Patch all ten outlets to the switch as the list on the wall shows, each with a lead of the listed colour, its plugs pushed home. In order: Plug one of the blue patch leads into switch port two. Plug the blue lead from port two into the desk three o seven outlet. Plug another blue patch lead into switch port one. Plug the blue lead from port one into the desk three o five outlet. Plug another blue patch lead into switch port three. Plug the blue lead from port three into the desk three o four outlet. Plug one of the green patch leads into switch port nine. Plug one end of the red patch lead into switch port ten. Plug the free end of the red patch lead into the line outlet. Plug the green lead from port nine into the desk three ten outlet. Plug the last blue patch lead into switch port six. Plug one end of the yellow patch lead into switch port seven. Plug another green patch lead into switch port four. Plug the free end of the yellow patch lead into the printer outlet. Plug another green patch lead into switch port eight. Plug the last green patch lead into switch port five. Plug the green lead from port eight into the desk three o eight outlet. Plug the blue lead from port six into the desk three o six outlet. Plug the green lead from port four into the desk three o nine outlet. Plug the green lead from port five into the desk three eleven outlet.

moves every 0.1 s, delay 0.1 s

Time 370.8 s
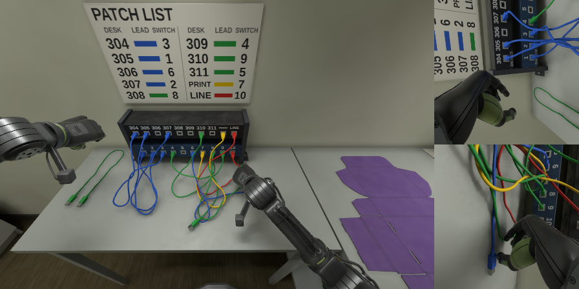C542 R531635344550574545428507569013t515526624i515568625m505540593r491538559l479538554e577627263 L395586344444571542440500420016t515475624i515432625m506456574r490460566l478461559e367551242 E500542

Rm500500505
Rm500500505
Rm500500505
R502500499m500501505
R508500498m500501505
R516500498m500501505
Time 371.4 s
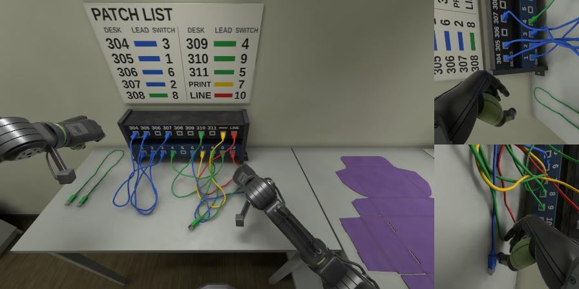C542 R532635344550574545428507569013t515526624i515568625m506540601r491538559l479538554e578627262 L395586344444571542440500420016t515475624i515432625m506456574r490460566l478461559e367551242 E500542

R519500498m500501505
R519500498m499501505
R519500498m499501505
R519499499m500502505
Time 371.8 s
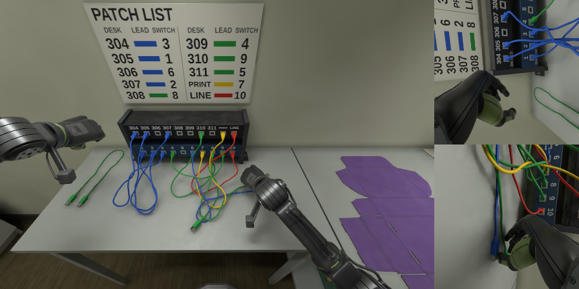C542 R540635344550574545428507569014t515526624i515568625m505541607r491538559l479538554e584625259 L395586344444571542440500420016t515475624i515432625m506456574r490460566l478461559e367551242 E500542

R518500499m500502505
R517500499m500502505
R511499499m499502505
Rm500502505
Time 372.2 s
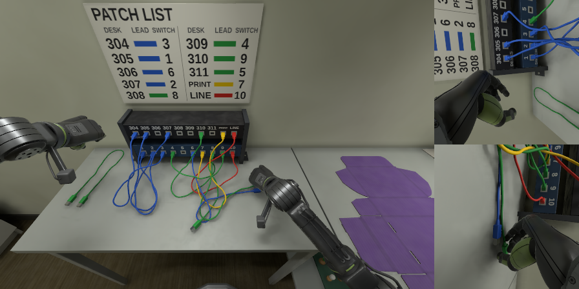C542 R546635344550574545428507569015t515526624i515568625m505544614r491538559l479538554e589624257 L395586344444571542440500420016t515475624i515432625m506456574r490460566l478461559e367551242 E500542

Rm500502504
hold
R501497499m501495488r500501505l500501505 L501498499500499500500
R502482497501499500500m501496462 L501498499500492500500
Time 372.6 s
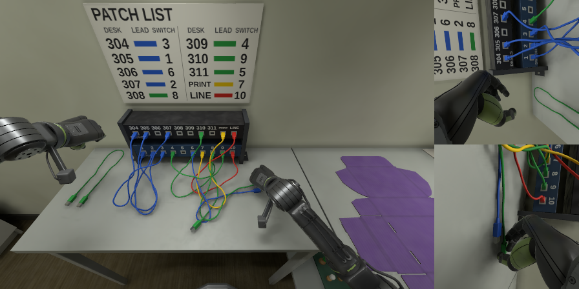C542 R546634343550574545427507568014t515526624i515568625m505542611r491538562l479538556e589624257 L394586344443571541442500419016t515475624i515432625m506456574r490460566l478461559e367551242 E500542

R504465495502497501500m501500460 L500497499501485501500
R513460497501495501500 L499497499501482501500
R524462501501494500500m500503491r500501501l500500501 L497497498500481501500
R529464503502493500500 L496496497500481501500
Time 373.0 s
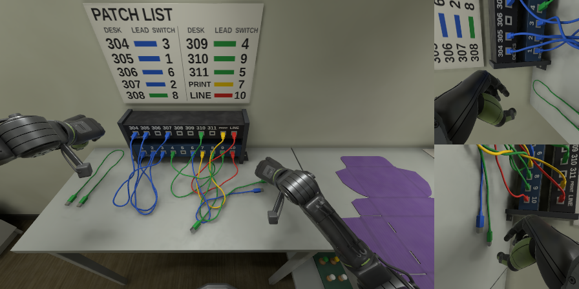C542 R553617343546573551422505563015t515526624i515568625m506544576r491539565l478539559e596618261 L393585343433570524466500406016t515475624i515432625m506456574r490460566l478461559e369548249 E500542

R529464503502493501500m500499499r500501501 L496496497500481501500
R528463502502493501500r499501501 L495496497500481501500
R528463503502493501500 L495496497500481501500e509487520
R528464503502494501500 L495496497500481501500
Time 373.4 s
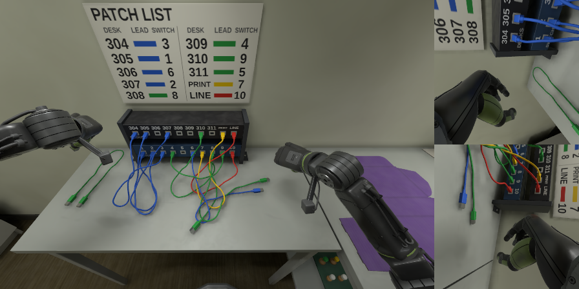C542 R563603345540572557416503555015t515526624i515568625m506544575r490540566l478539560e608608262 L390584341429570506491500400016t515475624i515432625m506456574r490460566l478461559e372543258 E500542

R528464503502494501500e518479499 L495496498500482501500
R527465502502493501500e516480498 L494497498500482501500
R524469502502493500500l501500500 L493497497500481501500
R514482501501495500500 L494496497500481501500
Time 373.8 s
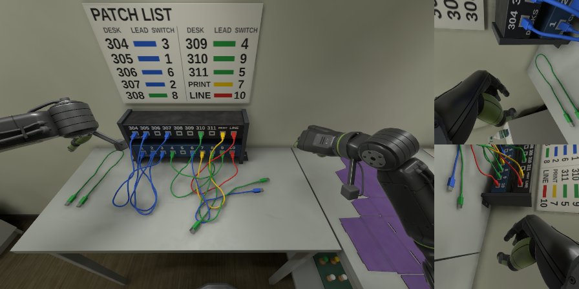C542 R574588347533571563411500546015t515526624i515568625m506543575r490540566l478539560e616599261 L388583340429569486520500402016t515475624i515432625m506456574r490460566l478461559e376539267 E500542

L494496498500482501500
R500499499 L493497498500482501500
L492497497500481501500
L493497497500481501500
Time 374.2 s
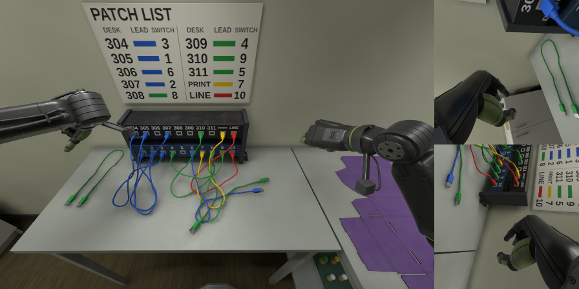C542 R575587347532571563411500545015t515526624i515568625m506543575r490540566l479539560e616598261 L385582338437568463550500413016t515475624i515432625m506456574r490460566l478461559e381538274 E500542

L493497497500482501500e512495514
L493496497500482501500
L492496497500481500500e512495513
L492497497500481500500e513492512
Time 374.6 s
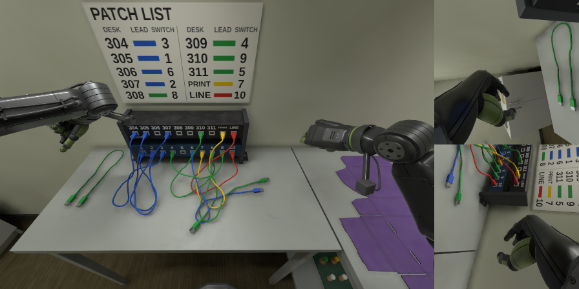C542 R575587347532571563411500545015t515526624i515568625m506543575r490540566l479539560e616598261 L382581336450568446573500431016t515475624i515432625m506456574r490460566l478461559e385536280 E500542

L492496497500482501500e515487511
L492497496499482501500e516486511
L492499496500482501500e516488511
L492510497500483501500e514498512
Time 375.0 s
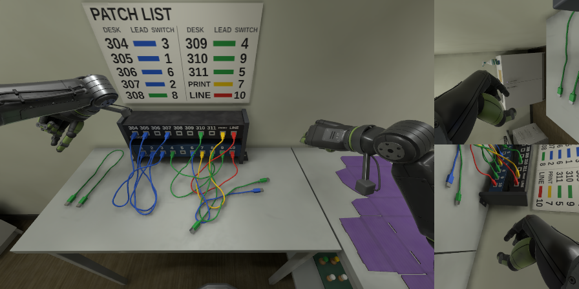C542 R575587347532571563411500545015t515526624i515568625m506543575r490540566l479539560e616598261 L380581334464567435587500451016t515475624i515432625m506456574r490460566l478461559e392530284 E500542

L493522497500485500500e510509513
L494537497500488500500e506519513
L495548497500490500500e505526514
L496553497500491500500e506531514
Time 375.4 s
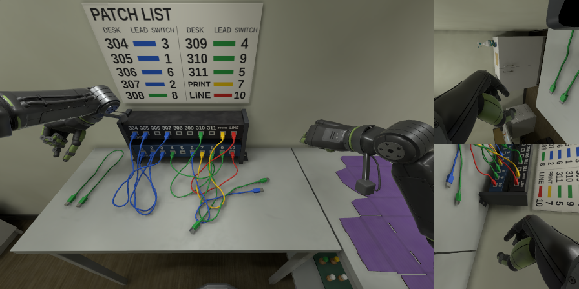C542 R575587347532571563411500545015t515526624i515568625m506543575r490540566l479539560e616598260 L378599333479566428596500471016t515475624i515432625m506456574r490460566l478461559e395538290 E500542

L497553498500491500500e509533514
L497552497500491500500e510533512
L497549496500491500500e511534511
L500500501500500500500
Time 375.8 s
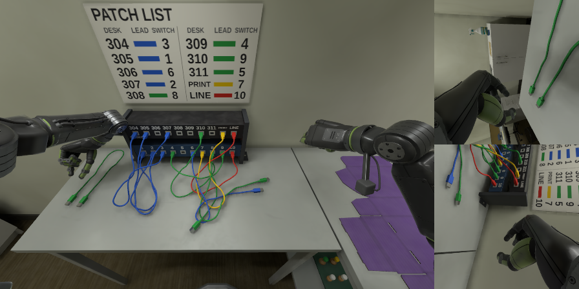C542 R575587347532570564411500545015t515526624i515568625m506543575r490540566l479539560e616598261 L377612333484566426598500479016t515475624i515432625m506456574r490460566l478461559e398548295 E500542

hold
hold
hold
hold
L495499491502499499500
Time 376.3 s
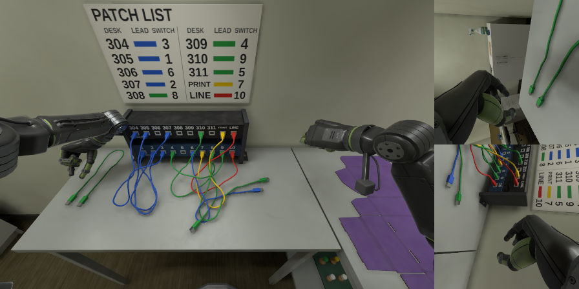C542 R575587347532570563411500545015t515526624i515568625m506543575r490540566l479539560e616598261 L377612333485566427598500480016t515475624i515432625m506456574r490460566l478461559e398548295 E500542

L491500481505497499500
L491507480508494498500
L494516484510493498500
L498523493510493498500
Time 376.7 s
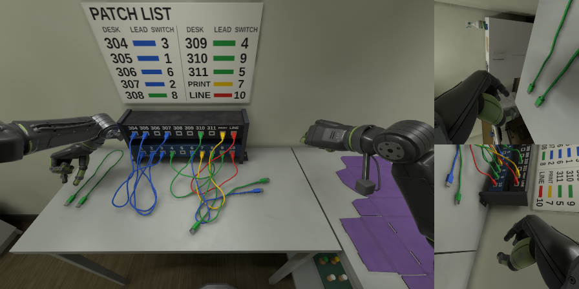C542 R575587347532571563411500545015t515526624i515568625m506543575r490540566l479539560e617598260 L375616326491574433599500487016t515475624i515432625m506456574r490460566l478461559e389547287 E500542

L502526502508494499500
L504525508
L504522509
L502512505501500499500e508507509
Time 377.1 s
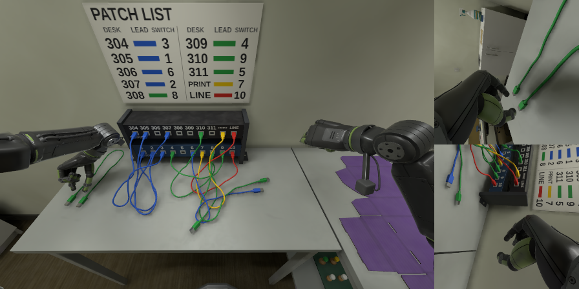C542 R575587347532571563411500545015t515526624i515568625m506543575r490540566l479539560e616598260 L376629329495578438600500492016t515475624i515432625m506456574r490460566l478461559e391554289 E500542

L501503501e504499504
L500498499e500499500
Le500501501
hold
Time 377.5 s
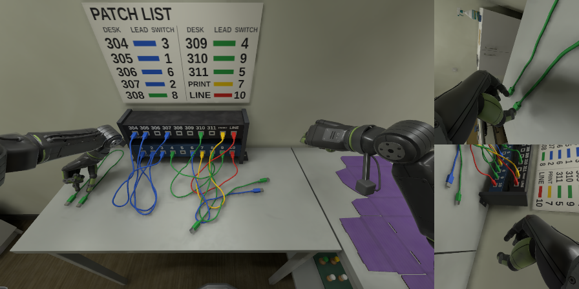C542 R575587347532571563411500545015t515526624i515568625m506543575r490540566l479539560e616598260 L376629329496579439600499492016t515475624i515432625m506456574r490460566l478461559e392554290 E500542

hold
hold
hold
L499498498
hold
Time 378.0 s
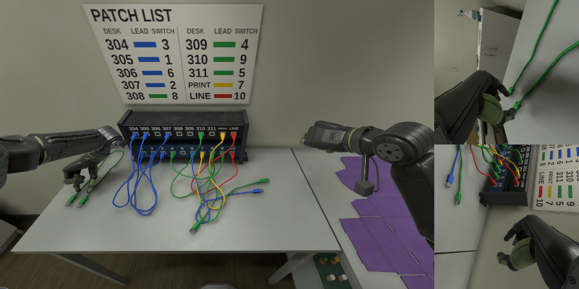C542 R575588347532571563411500545015t515526624i515568625m506543575r490540566l479539560e616598260 L376630329496579439600499492016t515475624i515432625m506456574r490460566l478461559e392554290 E500542

L499499499
hold
hold
L501503492500501501500
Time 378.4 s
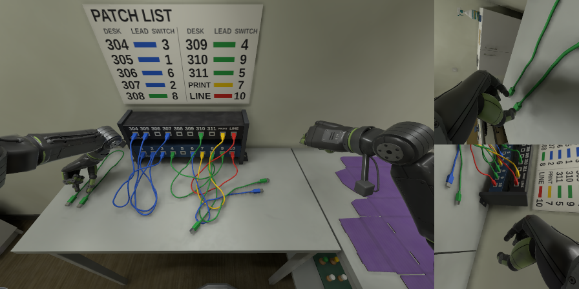C542 R575588347532571563411500545015t515526624i515568625m506543575r490540566l479539560e616598260 L375630329496579439600499492016t515475624i515432625m506456574r490460566l478461559e392554290 E500542

L501507486
L500509486499501500500
L500510489
L500511492
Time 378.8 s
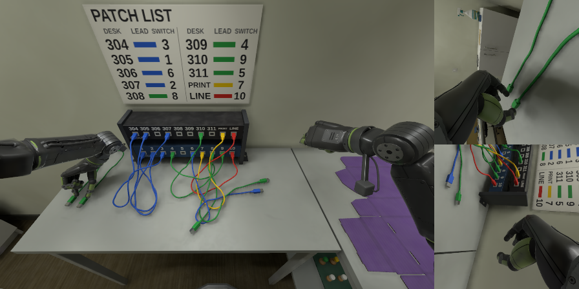C542 R575588347532571563411500545015t515526624i515568625m506543575r490540566l479539560e616598260 L376633324494578438600500491016t515475624i515432625m506456574r490460566l478461559e389555288 E500542

L500510495
L501505497
L501501498
Lt502496499i501505499
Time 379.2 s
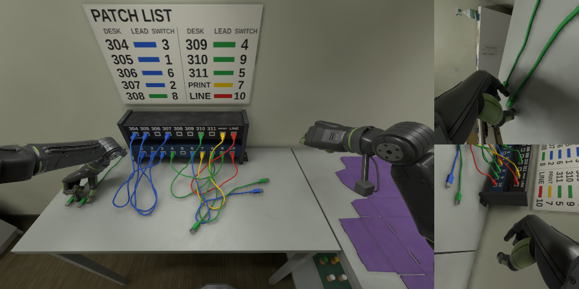C542 R575588347532571563411500545015t515526624i515568625m506543575r490540566l479539560e616598260 L376636323494578438600500491015t514474624i515432625m506456574r490460566l478461559e389557287 E500542

Lt502489498i502512497m500500497r500500497l500500498
Lt503482496i503518495l501500497
L500501499t502484496i502516495m500500497r500500497
Lt502488496i502511496m500500497r500500497l501499497
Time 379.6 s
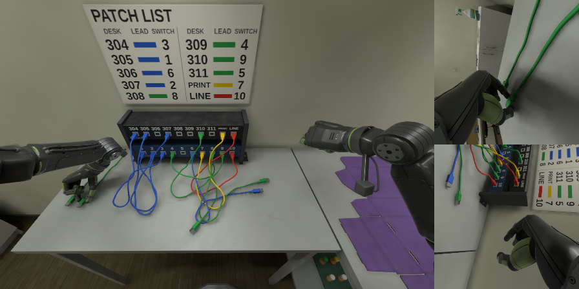C542 R575588347532571563411500545015t515526624i515568625m506543575r490540566l479539560e616598260 L375636323494578438600500491002t515465623i516441623m506456571r490460563l479461557e389557287 E500542

Li502512496m500500497r500500497
Lm500500497l500500498
Lm500500497r500499497l500500498
Lt501488496m500500497l500500498
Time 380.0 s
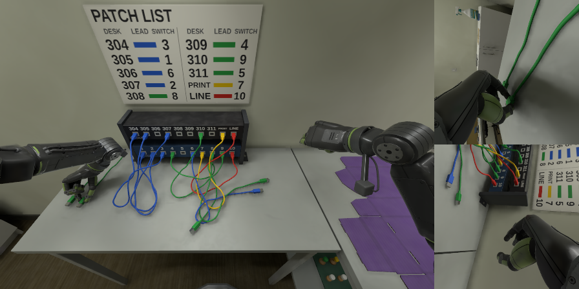C542 R575588347532571563411500545015t515526624i515568625m506543575r490540566l479539560e616598260 L375636323494578438600500491001t515465622i517441623m506456567r490460560l479460554e389557288 E500542

L500497499
L500478499500503500500i501513496m500500497r500499497l500499498
L500456500500505500500t502491497i501510497e491474489
L501445499501505500500t502496499i500505499m500499498e490470486
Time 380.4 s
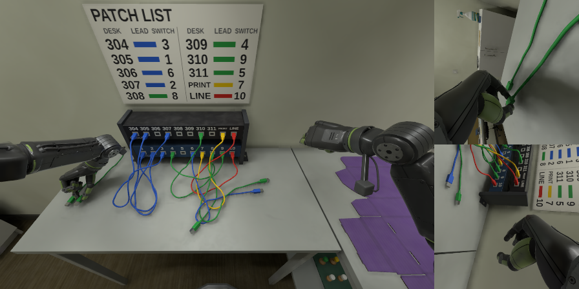C542 R575587347532571563411500545015t515526624i515568625m506543575r490540566l479539560e617598260 L376627323492578439599500487002t515465622i516441624m507456564r490458557l478459552e387551284 E500542

L503446498500506500500t502497500i501504499r500499499l500499499e492474487
L507451500500510500500t501495499i501506498m500499499
L512459502499514500500t500492498i501508498
L517471502499516500500t500494498i500506498
